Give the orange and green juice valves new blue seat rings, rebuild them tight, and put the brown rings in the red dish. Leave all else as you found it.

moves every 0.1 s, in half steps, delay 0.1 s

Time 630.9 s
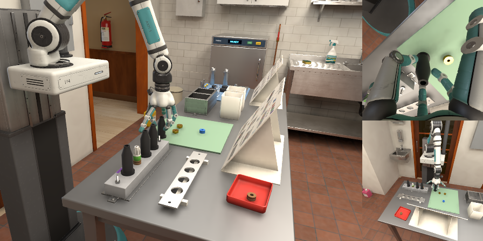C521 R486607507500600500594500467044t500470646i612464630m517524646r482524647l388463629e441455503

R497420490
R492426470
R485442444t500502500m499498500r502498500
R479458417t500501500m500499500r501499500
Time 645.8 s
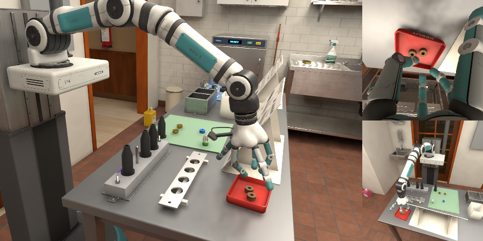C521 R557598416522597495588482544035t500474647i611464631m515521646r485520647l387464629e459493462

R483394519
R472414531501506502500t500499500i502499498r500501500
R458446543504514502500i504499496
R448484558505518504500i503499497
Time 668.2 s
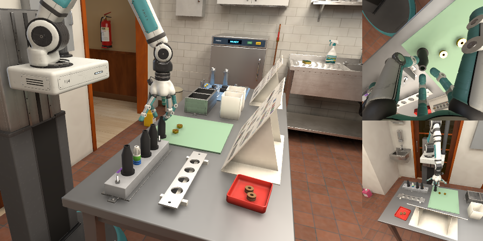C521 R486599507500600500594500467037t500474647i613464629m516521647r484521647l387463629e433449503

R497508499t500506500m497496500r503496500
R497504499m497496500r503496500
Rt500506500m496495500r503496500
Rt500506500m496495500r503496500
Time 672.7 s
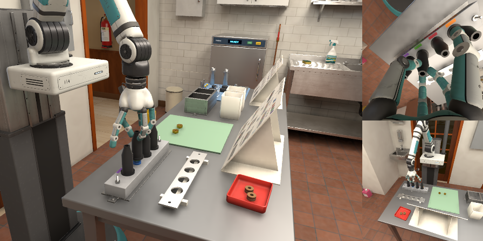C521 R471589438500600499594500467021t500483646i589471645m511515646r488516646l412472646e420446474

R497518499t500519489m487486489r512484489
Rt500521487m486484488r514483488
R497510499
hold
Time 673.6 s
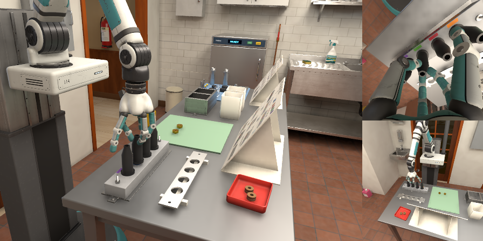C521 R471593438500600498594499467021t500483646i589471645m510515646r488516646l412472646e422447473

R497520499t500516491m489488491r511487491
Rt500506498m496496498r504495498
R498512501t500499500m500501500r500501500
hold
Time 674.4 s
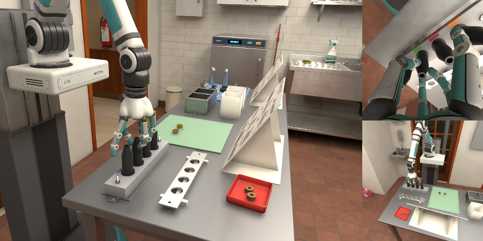C521 R471596438500600499594500467026t500480647i589471645m512517647r486518647l412472646e424449471

Rt500492500i515495492m505506500r496506500l487495492
Ri515495491m504505500l484495490
Rt500498500i511496492m501502500r499501500l487496491
Ri506498495r501499500l490497493
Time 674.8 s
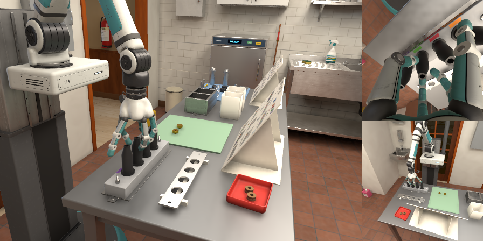C521 R471596438500600499594500467040t500473646i602467638m516522646r483523647l400468639e424449471

Rt500501500i506498495l492497494
Rm500499500l494498495
Rr501499500
R498486501i504499497
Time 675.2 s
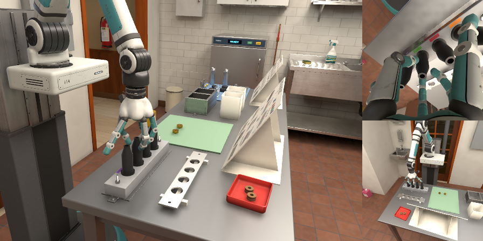C521 R471596438500600499594500467039t500473646i606465635m516522646r483522647l389464631e424449471

R498468501i504499497
R504448500i504499496
R516438495t500498500i504499496m501502500r499502500
R544454492t500494500m503504500r497504500
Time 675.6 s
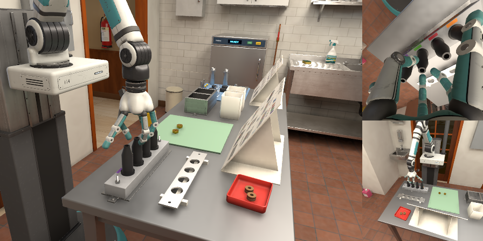C521 R472590438500600499594499467038t500473646i610464632m516522646r484522646l387463629e421446474

R574480487t500491500i503499498m505507500r495507500
R590506484503500501500t500490500m506509500r494509500
R595524484t500489500i503499497m507510500r493510500
R589538485t500489500m507510500r493510500
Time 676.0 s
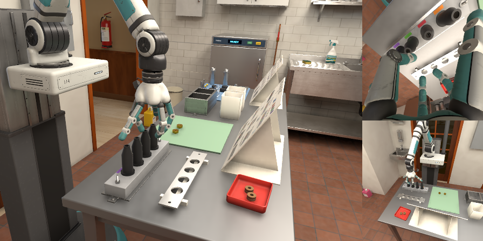C521 R486584435500600499594500467054t500464646i611464631m520528646r480528646l387463629e426449473

R581548487t500489500m507510500r493510500
R567562488501500497500t500492500r494507500
R555576491t500495500
R535578493
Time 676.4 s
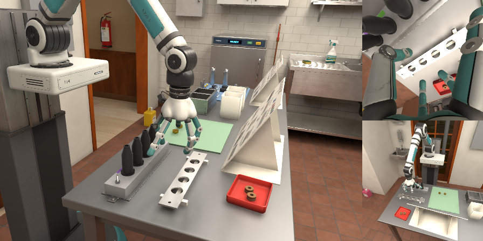C521 R506597432499600500594501467083t500450646i613463629m529540646r471540647l387463629e443465467

R521572497m501501500
R508554498r500501500
R500534500
R497514499
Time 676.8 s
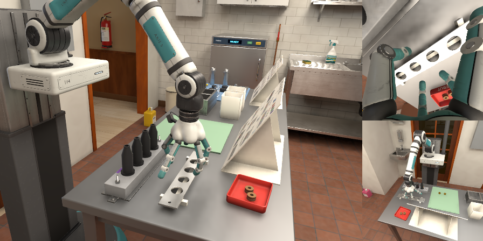C521 R510611432499600500594501467085t500449646i613463629m530541646r470541646l387463629e449473464

hold
hold
hold
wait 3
R498512501
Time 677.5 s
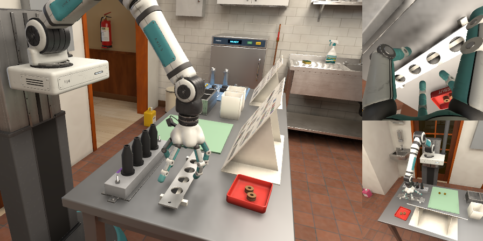C521 R510613432500600500594500467086t500449646i613463629m530541646r470541646l387463629e450474464

R498526501
R498530501
R497524499
R497512499
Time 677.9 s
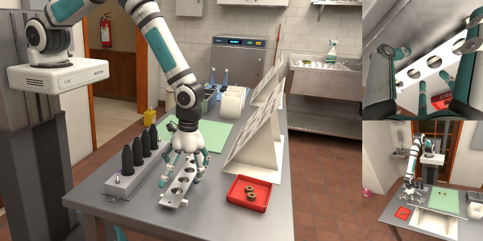C521 R510618432500600500594500467086t500449646i613463629m530541646r470541646l387463629e451477463

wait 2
Rt500502500m499499500r501499500
Rt500505500m497496500r503496500
hold
Rt500505500m497496500r503496500
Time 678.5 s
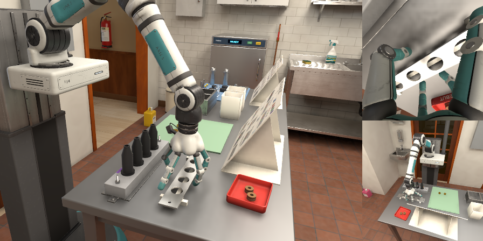C521 R510619432500600500594500467083t500451647i613463629m529540646r471540647l387463629e452478463

Rt500505500m500499500r503496500
Rt500505500m501501500r503496500
Rt500505500m501501500r499500500
Rt500505500r499501500
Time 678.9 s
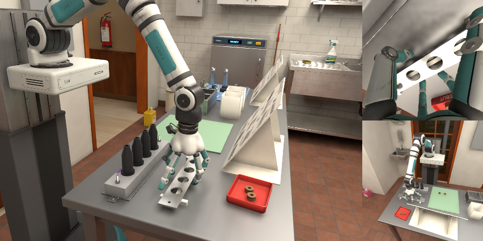C521 R510619432500600500594500467073t500458646i613463629m527537646r474536647l387463629e452478463

Rt500505500
Rt500505500
Rt500505500
Rt500505500
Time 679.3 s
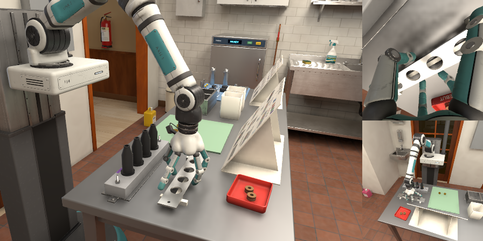C521 R510619432500600500594500467070t500464646i613463629m528538646r473537647l387463629e452478463

Rt500505500
Rt500505500
Rt500501500i499500501m499499500r501499500
Ri498501502l502500501
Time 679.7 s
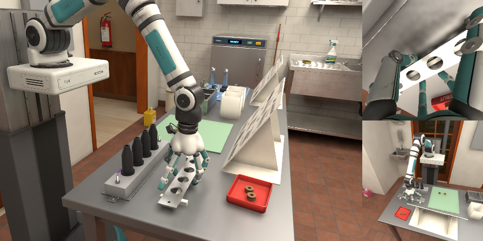C521 R510619432500600500594500467067t500469647i613463629m528538646r473537647l387463629e452478463

Rt500499499i497501502l502501502
Rt500501499m499499500r501498500l502501502
Ri499500501
hold
Ri499500501l501500501
Rt500503499m498497499r502497499
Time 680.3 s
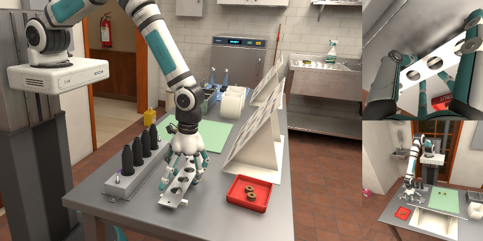C521 R510619432500600500594500467066t500468646i611464631m527537646r474536647l390464632e452478463

Rt500511496i498501502m494491498r507490497l502500501
Rt500520491i494502504m489484495r512483494l503501502
Rt500526486i494502505m486480492r514479491l505502504
Ri494502505l506502505
Rt500526486i494502504m491480493r510479492l506502505
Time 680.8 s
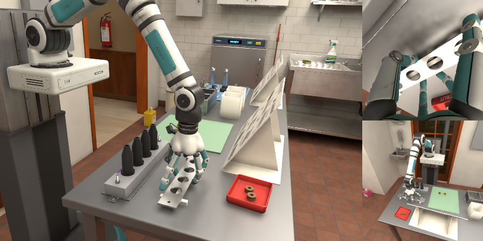C521 R510619432500600500594500467059t500471646i605466636m522535646r478534646l393465634e452478463

R497494499i494502504m494480494r507478493l506502504
R497480499t500526486i494502504l506502504
R497462499i493502504m495480494r506478493l506502504
R492434502m495479493r506477492l506502504
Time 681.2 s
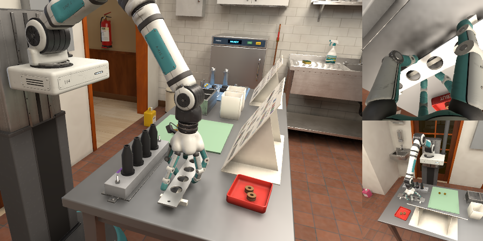C521 R510618432500600500594500467057t500471646i598468640m521534645r480534646l401468640e451477463

R482410506
R468404512i496502502m496478493r505476492l503501502
R452410517
R436422521m497478493r504476492
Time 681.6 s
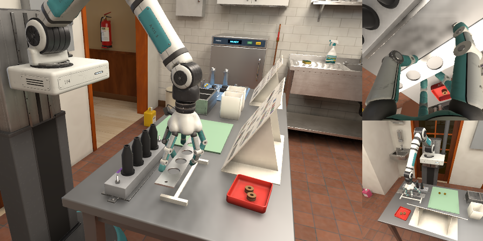C521 R505599433501600500594499467057t500471646i593469643m521534646r479534646l405468642e440461469

R422436525i496502502r503476492l500501500
R412454531
R407468531
R412480528m499478493r502476492l502502501
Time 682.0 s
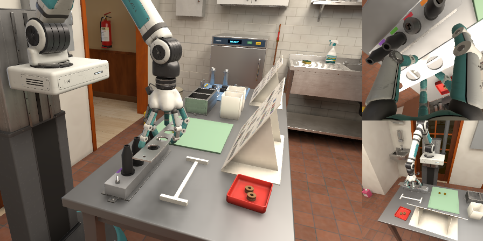C521 R491587438501600500594499467057t500470646i591469644m521534646r479534646l404467642e429451474

R423488527
R444494519
R465498511m500478493r501475492l503503502
R482498506
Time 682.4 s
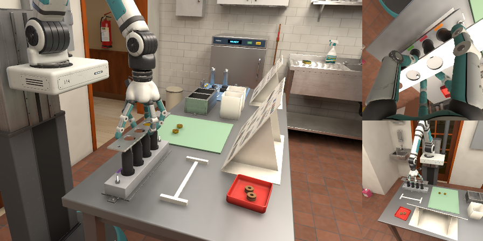C521 R474585444501600500594499467057t500470646i591469644m522534646r479534646l405468642e418443479

R494498501
Rm501478494r500475493l503503502
hold
hold
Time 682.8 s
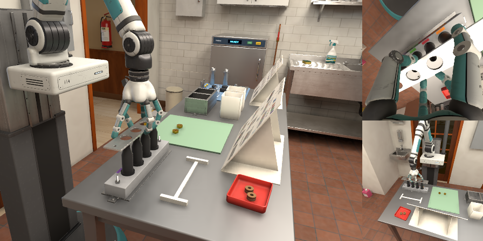C521 R473585445500600500594500467058t500470646i591468644m522534646r478534646l406468643e417443479

Rm502478494r499475492
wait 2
R499512498
R499528498m503478494r498475492
R499544498497500499500
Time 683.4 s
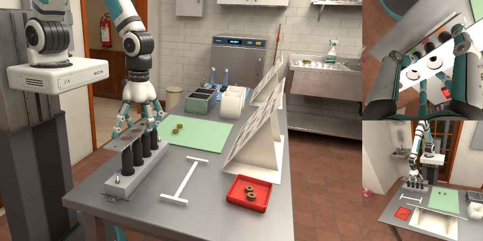C521 R473586445500600500594500467058t500470646i591468644m522534646r478534646l406468643e418444478

R499552498
R497554499m504478494r497474492
R497550499
R496544500
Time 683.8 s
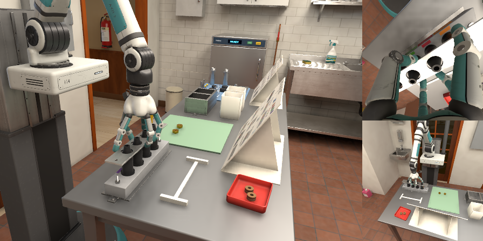C521 R473597444500600499594500467058t500470646i591468644m523534646r478533646l406468643e426449474

R496540500m505478494r496474492
R496534500
R496528500
R497522502
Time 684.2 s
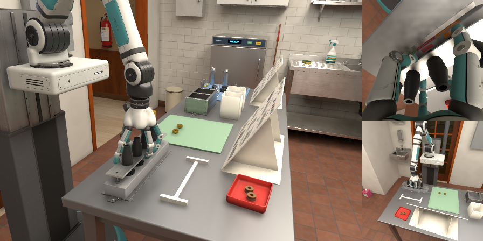C521 R473607444500600499594499467058t500470646i591468644m524534646r477533646l406468643e432454470

R497518502
R496510500r495474492
hold
hold
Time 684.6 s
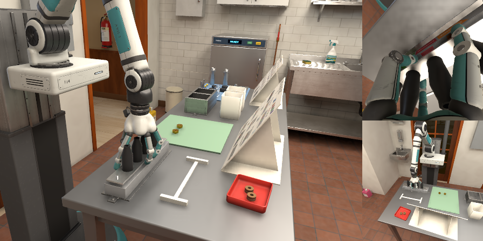C521 R473611444500600499594499467059t500470646i591468644m524534646r477533646l406468643e434456469

Rt500514494i499502501m501489498r499486497l501501501
Rt500499500i500499500m499500500r501500500l499500500
Ri499500500m501500500l500501500
Ri500501500m501500500r499500500l500501500
Rt500500499i500501500m502500500r499500500l499500500
R498500501t500499500m502500500r498500500l500500499
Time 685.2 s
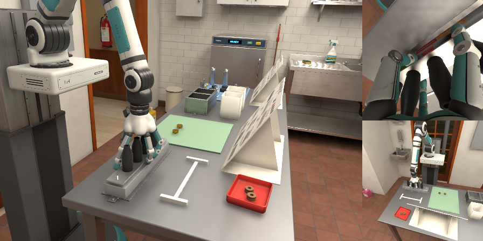C521 R473611444501600499594499467063t500468646i590468644m524536646r477536647l406468643e434456468

Rt500495500i502500499m504503500r496503500l500500499
Rt500487500i506500497m508507500r493506500l493498495
Rt500484500i514498492m511511500r490509499l487497491
Rt500487500i517497489m511512500r490510499l487497491
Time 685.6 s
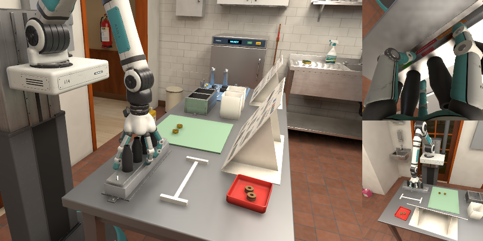C521 R473611444500600499594499467081t500456646i596468641m531542646r471541646l400466639e434456468

Ri515496489m505507500r495506500l489497492
Rm499500500r500500501l493498494
R497488499i505498496m496496500r503497500l496499496
R497470499i503499498r504496500l498500498
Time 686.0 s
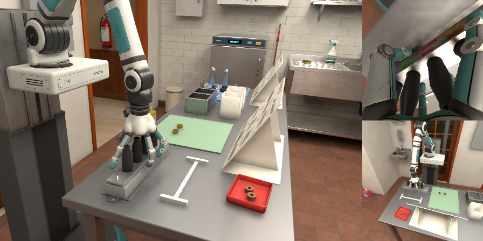C521 R473611444500600499594499467095t500450646i610464631m535547646r466546647l389464631e434457468

R498442501m497496500r503497500
R499410503r502497500
R503392510m498497500r501498500
R507390519i501500499m498498500
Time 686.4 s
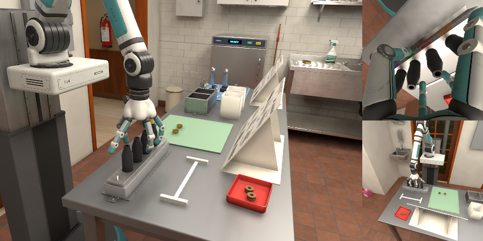C521 R473593445501600499594499467088t500450646i612463630m531543646r470542646l388464629e423446476

R512412537t500503500m498498500r502498500
R520444558t500506500m497496500r504495500
R527484574t500509500m495493500r505493500
R533518587t500511500m494491500r506491500
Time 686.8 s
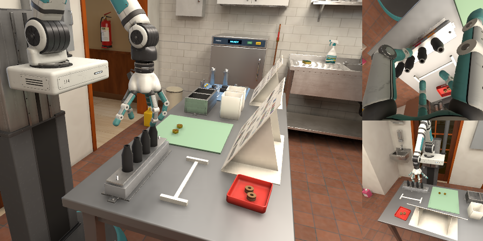C521 R477580455501600498594499467080t500454646i611464631m529540646r472539646l388464629e415441484

R535536595t500511500m493491500r507491500
R536540600t500511500m493491500r507491500
R536540600t500510500m493491500r507491500
R534540598t500504500m494491500r503496500
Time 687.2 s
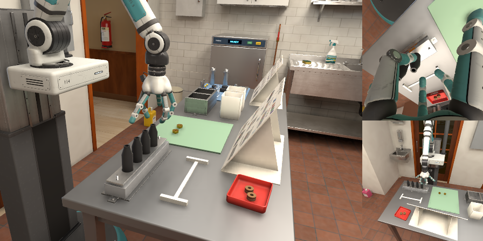C521 R486589478500600498594500467050t500469646i611464631m520528647r481527647l388464629e425445491

R534540598503500498500t500504500m497496500r503496500
R534540598t500500501r501499500
R536540597t500507498i501500499m497496498r504495498l501500502
R533540596t500501500i502499498m499499500r501499500l499500500
